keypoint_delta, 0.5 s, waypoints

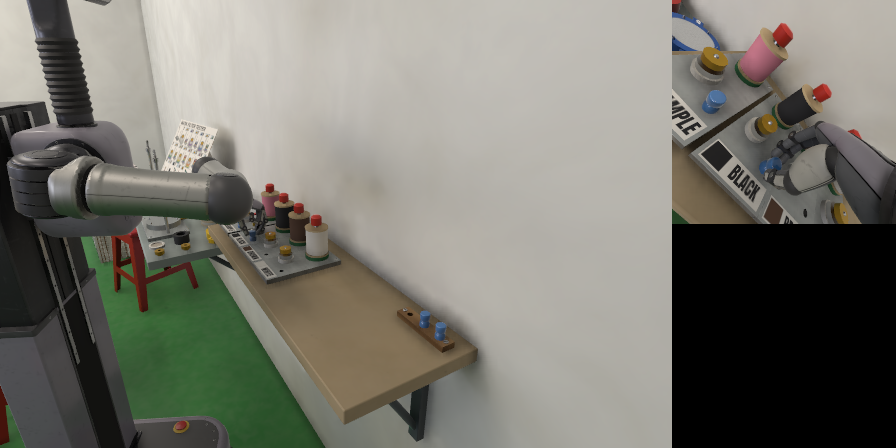R -224 422 994, 2 100 -2, 87 -1 49, 15, tips 13 23 105, 20 51 106, 5 52 106, -9 36 47. Base. Camera 462, 0 38 93, 100 1 0

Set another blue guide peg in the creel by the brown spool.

R531425468484500495516499505t500494500i500510500m500510499r501498507
